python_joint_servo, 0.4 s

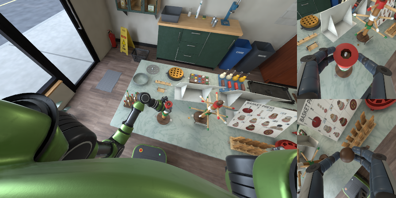R joints 88 25 80 68 -107 70, 269 -757 324, 51 -19 -84, -75 -57 -33, 28, tips 0 -23 144, 12 22 146, -12 22 146. L joints -19 -4 115 58 -90 52, 466 -70 325, 51 -58 -64, -76 -65 -1, 50, tips 0 33 145, 12 -34 147, -12 -35 146. Torso joints 840. Base. Camera 98 10 1009, 49 10 -86, 20 -98 0
right.servo_j([1.533, 0.433, 1.399, 1.180, -1.865, 1.226])
right.gripper.move(0.028)
right.move_thumb(0.000, -0.023, 0.144)
right.move_index(0.012, 0.022, 0.146)
right.move_middle(-0.012, 0.022, 0.146)
left.servo_j([-0.337, -0.072, 2.001, 1.008, -1.568, 0.900])
left.gripper.move(0.050)
left.move_thumb(0.000, 0.033, 0.145)
left.move_index(0.012, -0.034, 0.147)
left.move_middle(-0.012, -0.035, 0.146)
torso.move(0.840)
base.move(0.000, 0.000, 0.000)

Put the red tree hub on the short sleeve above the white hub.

right.gripper.move(0.013)
right.move_thumb(0.000, 0.004, 0.133)
right.move_index(0.012, 0.000, 0.137)
right.move_middle(-0.012, -0.001, 0.136)
left.servo_j([-0.338, -0.079, 1.974, 1.008, -1.549, 0.871])
left.gripper.move(0.035)
left.move_thumb(0.000, 0.005, 0.135)
left.move_index(0.012, -0.008, 0.140)
left.move_middle(-0.012, -0.009, 0.140)
